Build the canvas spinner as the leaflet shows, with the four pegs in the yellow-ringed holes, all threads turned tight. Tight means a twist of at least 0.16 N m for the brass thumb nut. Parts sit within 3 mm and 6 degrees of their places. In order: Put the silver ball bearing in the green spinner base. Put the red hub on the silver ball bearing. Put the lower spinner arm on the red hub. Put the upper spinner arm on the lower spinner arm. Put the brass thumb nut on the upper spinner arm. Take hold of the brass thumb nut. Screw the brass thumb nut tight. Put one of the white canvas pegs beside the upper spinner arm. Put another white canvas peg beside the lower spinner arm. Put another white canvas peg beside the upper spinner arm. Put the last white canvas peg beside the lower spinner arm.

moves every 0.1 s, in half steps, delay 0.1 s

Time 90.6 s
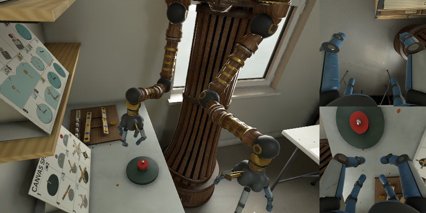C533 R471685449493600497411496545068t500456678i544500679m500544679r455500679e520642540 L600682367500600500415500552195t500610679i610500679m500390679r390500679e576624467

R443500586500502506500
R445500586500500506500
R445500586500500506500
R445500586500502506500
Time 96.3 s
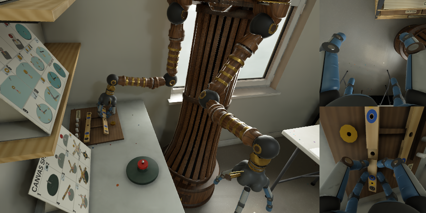C533 R413706532473596492414480548038t500471677i528501678m501529678r472498678e531645569 L600682367500600500415500552195t500610679i610500679m500390679r390500679e576624467

R502486502
R502468500
R504440496500500498500i496499499
R509420489502500494500
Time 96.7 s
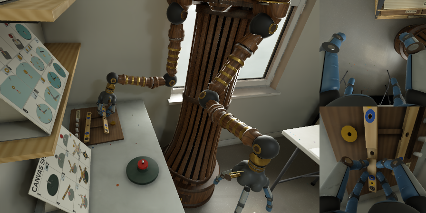C533 R413701532474596492414481548037t500471677i526501677m501527677r472498678e531645569 L600682367500600500415500552195t500610679i610500679m500390679r390500679e576624467

R525424468503500492500
R540440445503502490500t500502499i497498498m498497499r504502498
R554460428503502488500
R560476416503500486500
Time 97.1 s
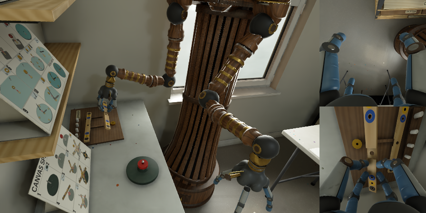C533 R419687523479598494414485548037t500471678i526501677m501527677r472497678e528645566 L600681367500600500415500552195t500610679i610500679m500390679r390500679e576624467

R563488412503500486500
R565496413503502486500
R565498415503502486500m498498499
R563496414503500486500
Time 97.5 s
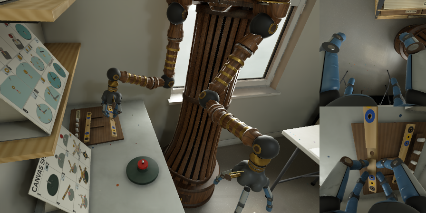C533 R433685504489599497413492549037t500471678i526501677m501527677r472497678e526645562 L600682367500600500415500552195t500610679i610500679m500390679r390500679e576624467

R563498414503500486500
R565498415503500486500i497498499
R565498415501500486500
R562498416501500486500
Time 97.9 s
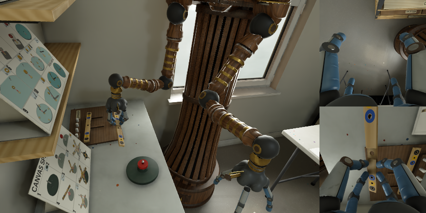C533 R447685485498600500413499549037t500471678i526501677m501527677r472497678e522645555 L600682367500600500415500552195t500610679i610500679m500390679r390500679e576624467

R562498416503500488500
R560496420503500488500m497498499
R540498447501502490500
R522498474r504501498
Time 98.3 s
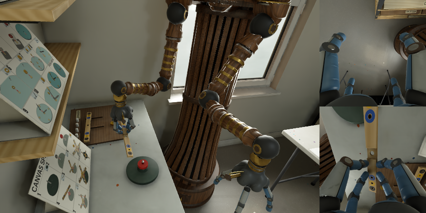C533 R461685467507600502413505549037t500471678i526501677m501527677r472497678e518643545 L600682366500600500415500552195t500610679i610500679m500390679r390500679e576624467

R513498485498500498500
R511498487498500498500
R511498487498500496500
R511498485r505502498e484496493
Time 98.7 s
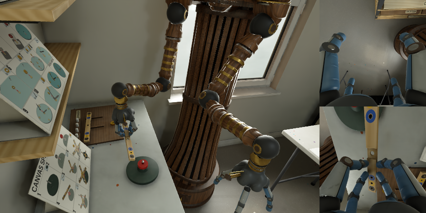C533 R464685463509600502414507550037t500471678i526501677m501527677r472497678e517643542 L600681367500600500415500552195t500610679i610500679m500390679r390500679e576624467

R511498485e476496498
R511498489500500498500e472496502
R513498489500500496500e474496498
R511498487e480496494
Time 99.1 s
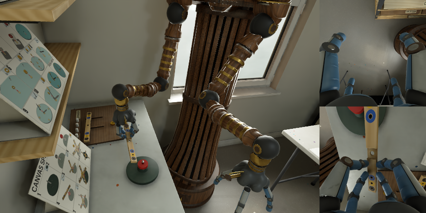C533 R466685459511599503414508550037t500471678i526501677m501527677r472497678e513642542 L600682366500600500415500552195t500610679i610500679m500390679r390500679e576624467

R515498481500500496500e481494491
R533498456501500492500i498497499m498499500e474488474
R554498428501502490500e469484454
R562500416503502488500
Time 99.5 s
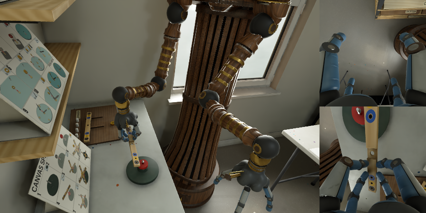C533 R472685451515599504414512550037t500471678i526501677m501527677r472497678e509641540 L600681367500600500415500552195t500610679i610500679m500390679r390500679e576624467

R562502418503500488500
R555504430501500490500t500503498
R544506443501500490500
R529508464499500492500 L502498504
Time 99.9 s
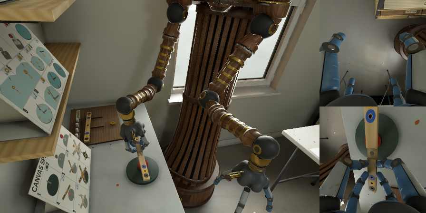C533 R484687434523597507415516551037t500471677i526501677m501527677r472497678e504636528 L600682366500600500415500552195t500610679i610500679m500390679r390500679e576624467

R515508481
R508506495498502498500t500503499
hold
hold
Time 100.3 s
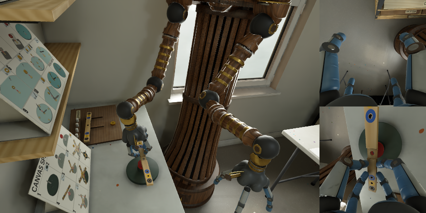C533 R488688430526596507416519551037t500471677i526501677m501527677r472497678e503634523 L600682367500600500415500552195t500610679i610500679m500390679r390500679e576624467

hold
hold
R500498502
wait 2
R498500502500500498500m499499500
R496504504501500492500
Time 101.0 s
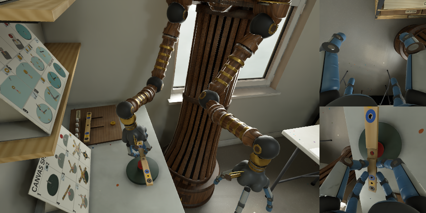C533 R487688430526596506416519551037t500471677i526501677m501527677r472497678e503635524 L601682367500600500415500552195t500610679i610500679m500390679r390500679e576624467

R494506504499500490500
R496508502
R500508502
R502510502
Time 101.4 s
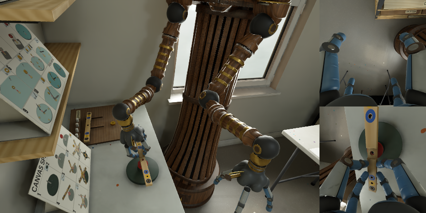C533 R486690430531595506417523551037t500471677i526501677m501527677r472497678e502634523 L600682367500600500415500552195t500610679i610500679m500390679r390500679e576624467

R502510502
R502510502
R502510502
R502508502m498499499
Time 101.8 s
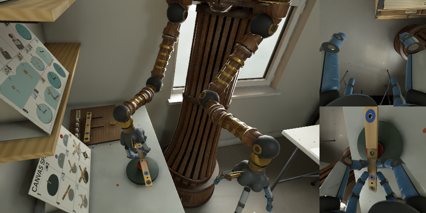C533 R487693430531595506417523551037t500471677i526501677m501527677r472497678e502634523 L601682367500600500415500552195t500610679i610500679m500390679r390500679e576624467

R500508502
R500510502
R502510502t500501500i496499499m499497499r504503498
R502506502
